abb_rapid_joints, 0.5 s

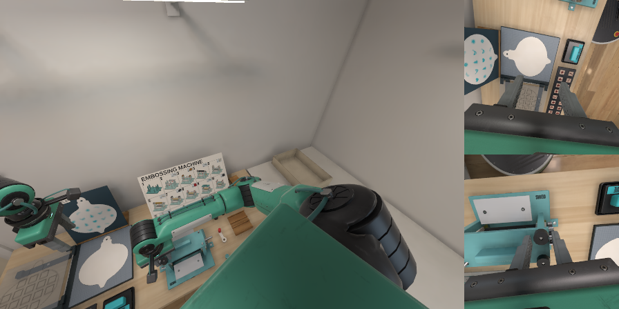R joints 43 20 -76 104 46 -95 88, 441 -10 138, 1 1 -100, 21 98 1, 33. L joints 101 33 -115 96 -82 70 -48, 608 158 333, 0 0 -100, -95 31 0, 59. Torso joints 865. Base. Camera 118 -57 844, 54 -52 -66, -69 -73 0
T_ROB_R: MoveAbsJ [43.2,20.0,-76.2,104.1,46.1,-94.5,88.5], vmax, fine, tool0;
T_ROB_R: g_MoveTo 33.0;
T_ROB_L: MoveAbsJ [101.5,32.8,-115.2,96.4,-82.4,70.2,-47.6], vmax, fine, tool0;
T_ROB_L: g_MoveTo 59.5;
Set_torso [864.7];
Set_base [0.0,0.0,0.0];

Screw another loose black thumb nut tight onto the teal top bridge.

T_ROB_R: MoveAbsJ [49.9,21.2,-83.0,105.4,51.4,-90.9,57.3], vmax, fine, tool0;
T_ROB_L: MoveAbsJ [101.5,32.8,-115.1,96.5,-82.4,70.2,-47.6], vmax, fine, tool0;
